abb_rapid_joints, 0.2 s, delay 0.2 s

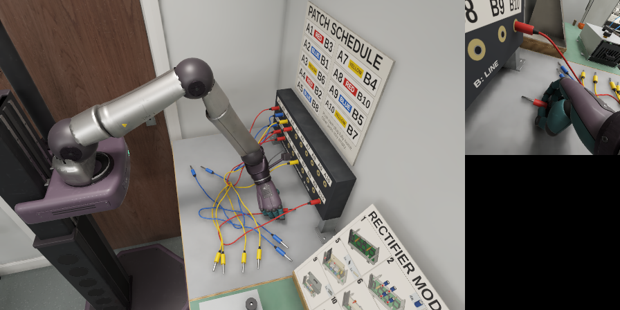R joints -1 68 2 83 103 -44 -7, 632 -101 -4, 39 -6 -92, -14 -99 0, 3, tips 18 34 106, 18 60 108, 6 43 74, -10 40 66, -21 39 60. Torso joints 804. Base. Camera 346 -641 836, 15 71 -69, 98 -22 -1
MoveAbsJ [-1.2,68.4,2.3,83.1,103.5,-44.0,-6.9], vmax, fine, tool0;
g_MoveTo 2.6;
Set_thumb [17.6,33.9,106.2];
Set_index [18.5,59.6,108.2];
Set_middle [6.2,43.4,73.8];
Set_ring [-9.9,40.3,66.0];
Set_little [-21.5,39.0,59.5];
Set_torso [804.2];
Set_base [0.0,0.0,0.0];

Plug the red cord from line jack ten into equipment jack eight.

MoveAbsJ [-1.3,67.5,2.4,84.0,103.4,-44.0,-6.8], vmax, fine, tool0;
g_MoveTo 0.0;
Set_thumb [19.0,43.7,100.9];
Set_index [20.6,49.0,102.7];
Set_middle [6.3,43.4,69.0];
Set_ring [-9.9,40.3,60.8];
Set_little [-20.4,40.0,54.8];
Set_base [0.1,0.0,0.0];
